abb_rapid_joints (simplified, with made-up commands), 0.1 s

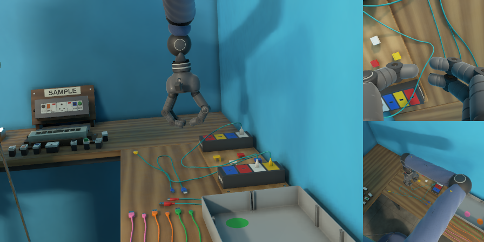R joints 87 17 -107 96 -74 -7 19, 728 14 135, 3 -4 -100, -86 51 -5, 16, tips 0 -20 158, 15 19 160, -15 19 160. Torso joints 862. Base. Camera 340 -1481 537, 23 94 -24, 97 -25 -6
MoveAbsJ [87.0,16.9,-107.2,96.0,-74.3,-7.2,19.5], v10, fine, tool0;
g_MoveTo 16.0;
Set_thumb [0.0,-19.9,158.4];
Set_index [15.2,18.5,160.4];
Set_middle [-15.2,18.6,160.0];
Set_torso [862.4];
Set_base [0.0,0.0,0.0];

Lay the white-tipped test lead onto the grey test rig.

MoveAbsJ [90.1,13.5,-113.8,97.8,-71.6,-8.0,9.6], v300, fine, tool0;
g_MoveTo 15.9;
Set_thumb [0.0,-20.4,159.0];
Set_index [15.2,18.6,160.5];
Set_middle [-15.2,18.6,160.1];
Set_torso [859.2];
Set_base [0.1,0.0,0.0];
